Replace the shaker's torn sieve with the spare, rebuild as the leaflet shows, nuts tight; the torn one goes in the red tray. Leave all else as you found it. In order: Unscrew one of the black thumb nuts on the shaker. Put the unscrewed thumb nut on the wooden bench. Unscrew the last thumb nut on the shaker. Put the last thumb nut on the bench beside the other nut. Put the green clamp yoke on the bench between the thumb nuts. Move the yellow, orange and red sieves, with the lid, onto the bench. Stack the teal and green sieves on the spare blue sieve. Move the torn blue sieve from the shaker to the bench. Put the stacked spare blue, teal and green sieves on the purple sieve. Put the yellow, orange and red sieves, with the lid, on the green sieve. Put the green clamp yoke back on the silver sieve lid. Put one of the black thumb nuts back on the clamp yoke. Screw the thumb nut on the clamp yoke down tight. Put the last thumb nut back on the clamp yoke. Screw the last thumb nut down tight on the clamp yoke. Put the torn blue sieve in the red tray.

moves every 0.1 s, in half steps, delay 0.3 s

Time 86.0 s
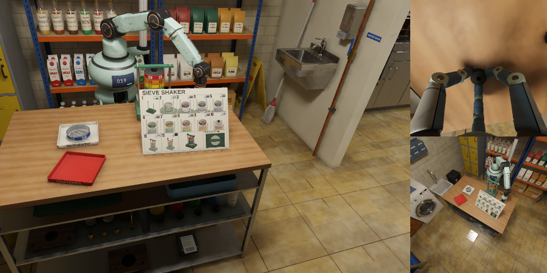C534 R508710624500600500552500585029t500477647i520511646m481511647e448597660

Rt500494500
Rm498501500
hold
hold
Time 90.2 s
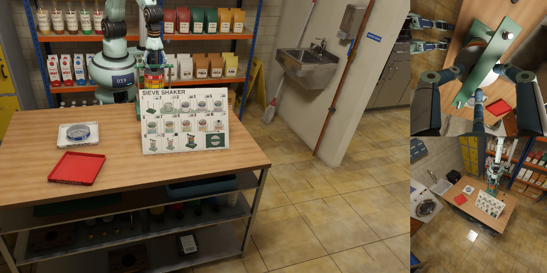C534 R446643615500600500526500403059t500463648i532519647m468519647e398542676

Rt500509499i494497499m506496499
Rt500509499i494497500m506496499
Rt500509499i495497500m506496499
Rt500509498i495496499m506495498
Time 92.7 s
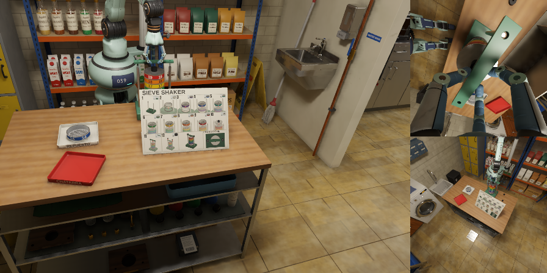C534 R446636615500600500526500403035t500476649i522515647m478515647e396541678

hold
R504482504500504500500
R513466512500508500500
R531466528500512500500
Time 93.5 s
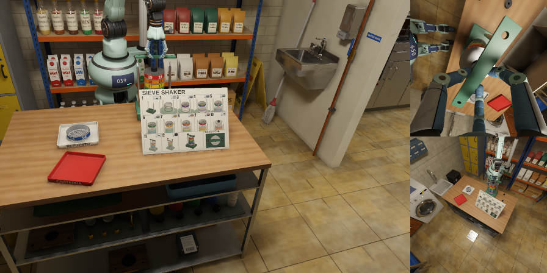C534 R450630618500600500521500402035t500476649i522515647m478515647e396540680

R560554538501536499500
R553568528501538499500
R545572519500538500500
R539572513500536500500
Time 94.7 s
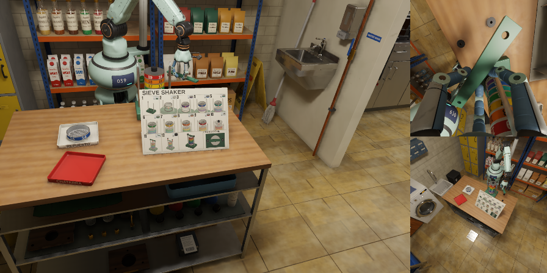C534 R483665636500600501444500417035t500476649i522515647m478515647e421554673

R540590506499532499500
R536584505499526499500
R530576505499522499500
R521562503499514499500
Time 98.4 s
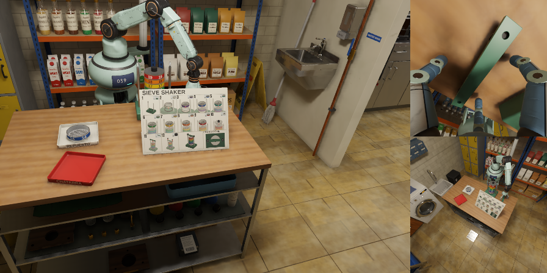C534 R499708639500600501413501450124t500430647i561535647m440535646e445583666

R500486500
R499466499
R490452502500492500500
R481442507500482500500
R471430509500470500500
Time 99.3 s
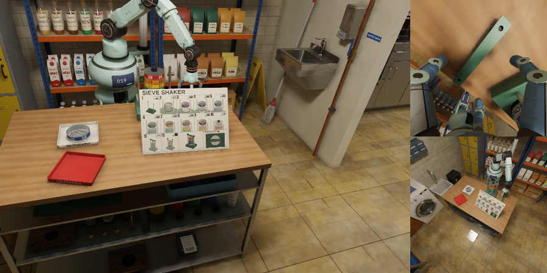C534 R494691640501600500423501436124t500430647i561535647m440535646e438572668

R458412514501430501500
R457410512501426501500
R455408511500422503500
R455410505500422503500
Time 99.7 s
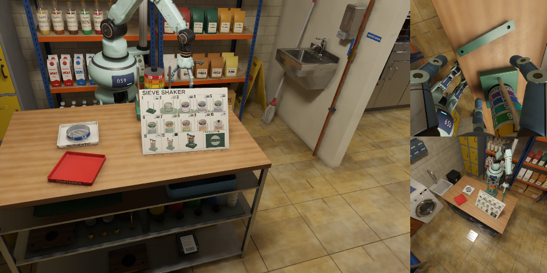C534 R485672643501600500461501408124t500430647i561535647m440535646e426557674

R453412498501422501500
R448422486501426501500
R443432471500428500500
R441448452500430500500
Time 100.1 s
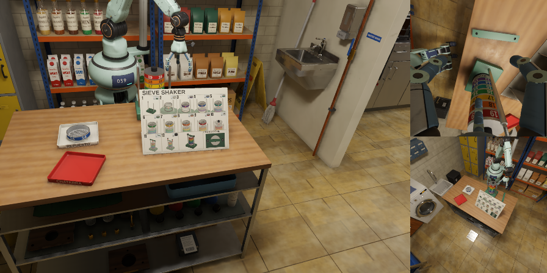C534 R475652645501600500519500402124t500430647i561535647m440535646e411545681

R440462435500430503500
R439478427500434503500
R443492425500442500500
R449506431499452501500
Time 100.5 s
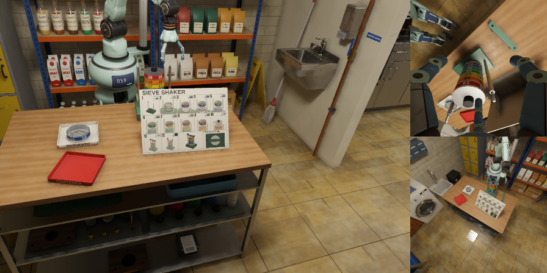C534 R461638637501600500568499426124t500430647i561535647m440535646e399540685

R457520440499462501500
R472532456499472501500
R483544471499478501500
R491558486499486501500
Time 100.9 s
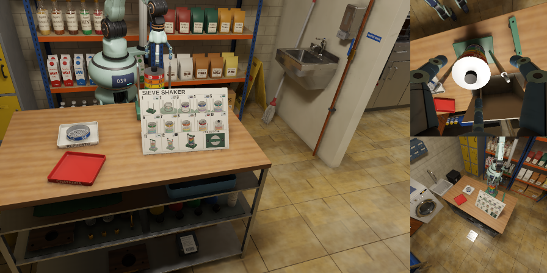C534 R449637622501600500592500460124t500430647i561535647m440535646e396540681

R497568497
R500570500
R500562500
R499552501
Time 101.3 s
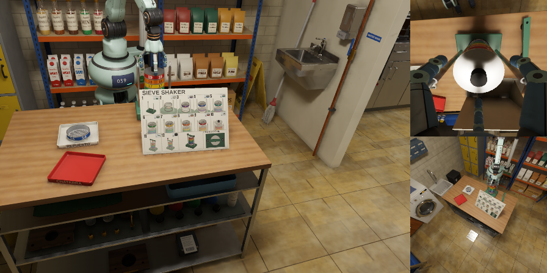C534 R446648616500600500596500474124t500430647i561535647m440535646e398542675

R499540501
R500524500
R500508500
R500502500
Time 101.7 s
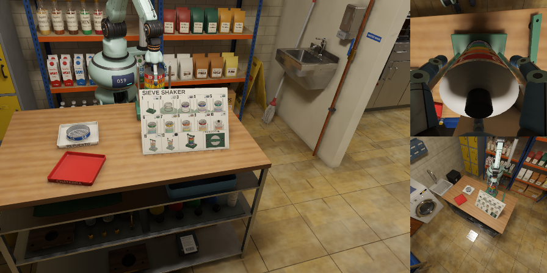C534 R446661616500600500596500474124t500430647i561535647m440535646e402546670

hold
Rt500503500i498499500m503499500
Rt500505500i496497500m505497500
Rt500505500m505497500
Ri496497500m505497500
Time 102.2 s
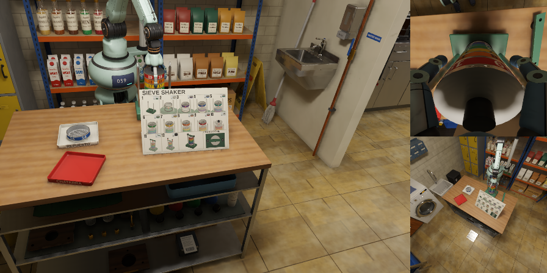C534 R446663616500600500596500474124t500430647i561535647m440535646e403547669

Rt500502500i496498500m505497500
Rt500502500i495498500m505497500
Rt500503500i495498500m505497500
Rt500503500i496497500m501500500
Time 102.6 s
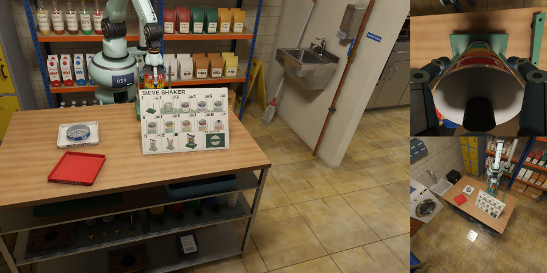C534 R446663616500600500596500474112t500435647i556532647m446531646e403547669

Rt500504500i496497500
Rt500504500i500499500
Rt500504500
Rt500503500
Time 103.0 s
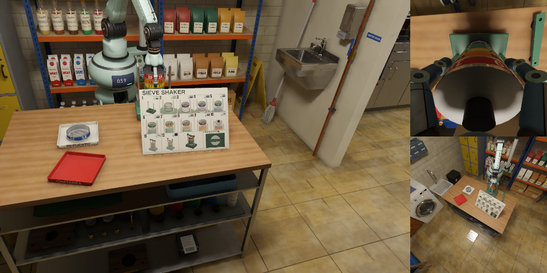C534 R446663616500600500596500473105t500438647i552530646m448530646e403547669

Rt500503500
Rt500500501i496498500m504498500
Rt500507500i487493500m513492500
Rt500514499i479488499m521487499
Rt500517498i476487497m525486498
Ri477487498
Rt500516499
hold
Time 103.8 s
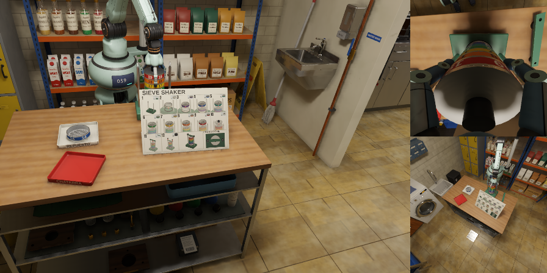C534 R446663616500600500596500473099t500444647i550528646m449529646e403547669

hold
R500478500
R500454500
R501430499
R503414494
R504410487
R506416481
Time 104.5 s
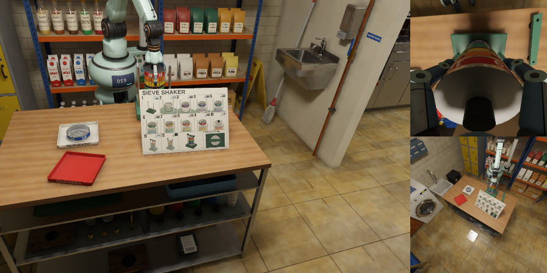C534 R446659616500600500596500473099t500444647i550528647m449529646e402545671

R506434473
R506452463
R502472453i476489498
R494490446
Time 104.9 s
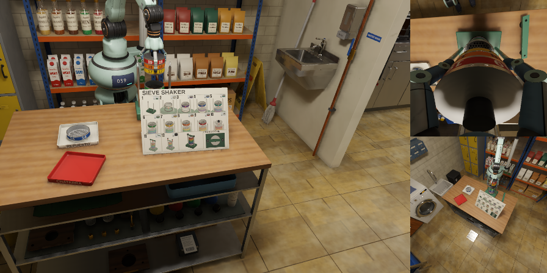C534 R447640614500600500596500473099t500443647i550528647m449529646e398542676

R477510447
R460528451
R449544455
R441558458
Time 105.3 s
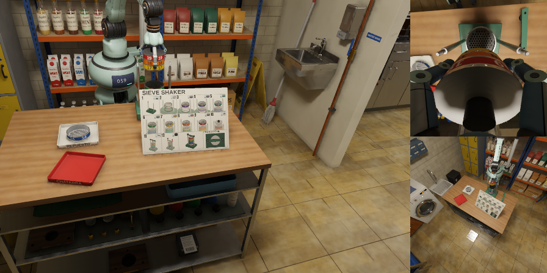C534 R447634604500600500596500474099t500443647i550528647m449529646e399544671

R438564461
R436570464500500500500
R439570467
R440570468
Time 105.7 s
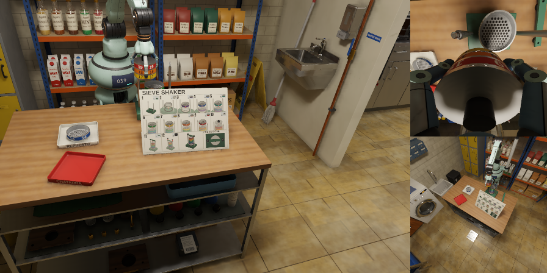C534 R436643594500600500596500474099t500443647i550528647m449529646e398548664

R442572469
R445576472
R448580475
R452580476
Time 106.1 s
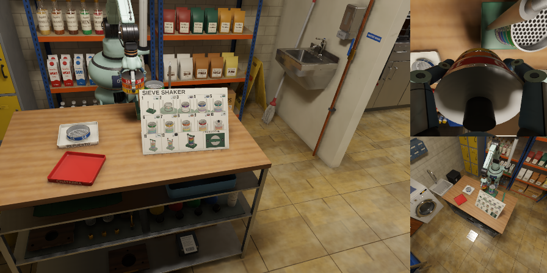C534 R422660586500600501596500474099t500443647i550528647m449529646e396553655

R455586478
R461588481
R471582487
R483574492
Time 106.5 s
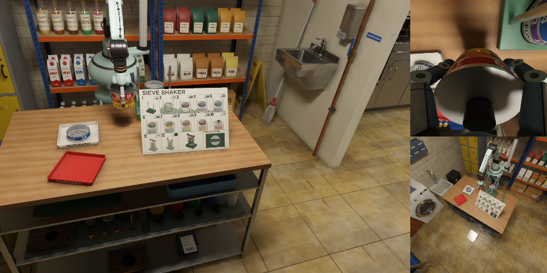C534 R411678580500600501596500474099t500443647i550528647m449529646e393561644

R491564498
R497552500
R500538500
R500526500
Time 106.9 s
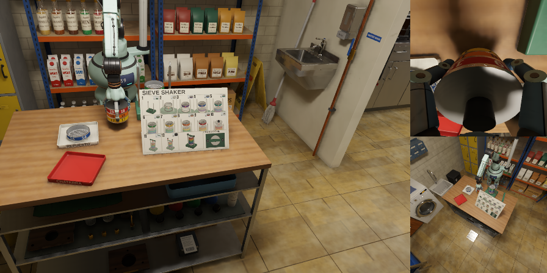C534 R404697576500600501596500474099t500443647i550528647m449529646e392571634

R500512500
hold
hold
R500498500
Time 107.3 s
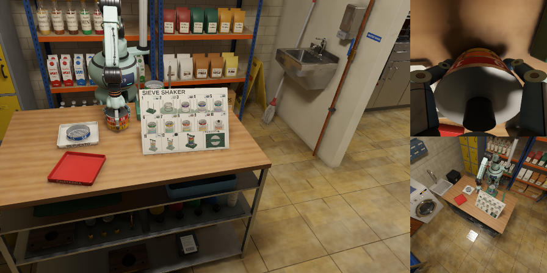C534 R403707576500600500596500474099t500443647i550528647m449529646e393577630

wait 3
R500500500t500514499i480490498m520489499
R500502500t500506500i491496500m509496500
Rt500499500i501500500m499500500
Rt500497500i502501500m498501500
R500502500t500495500i504502500m496502500
Rt500487500i510507500m490506500
Rt500489500
Rt500494500i506504500m495503500
